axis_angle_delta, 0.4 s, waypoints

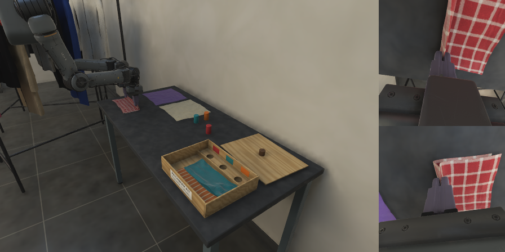R 467 -83 793, 0 0 -100, -100 -3 0, 2. L 463 100 794, 0 0 -100, -100 -2 0, 2. Base. Camera 16 -1452 1402, 47 74 -48, 85 -53 1

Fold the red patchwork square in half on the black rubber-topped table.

right position: 0.7 0.0 -1.3; rotation: 0.38 -0.93 0.02 0.1; gripper: 0.5
left position: 0.7 0.0 -1.3; rotation: -0.11 -0.98 -0.17 0.1; gripper: 0.5
